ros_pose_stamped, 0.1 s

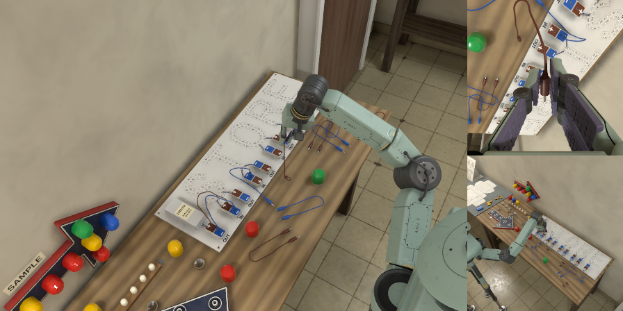R 706 -303 1087, 32 0 -95, 82 50 28, 11. Base. Camera 296 473 2102, 40 -49 -78, -83 -54 -8
pose: {position: {x: 0.7060, y: -0.3030, z: 1.0867}, orientation: {x: 0.494, y: 0.855, z: 0.081, w: 0.139}}
gripper: {position: 0.0111}
base: {forward: 0.0000, left: 0.0000, turn_left: 0.000}

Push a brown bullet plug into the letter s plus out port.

pose: {position: {x: 0.7063, y: -0.3002, z: 1.1135}, orientation: {x: 0.612, y: 0.761, z: 0.135, w: 0.166}}
gripper: {position: 0.0098}
base: {forward: 0.0001, left: 0.0002, turn_left: 0.000}
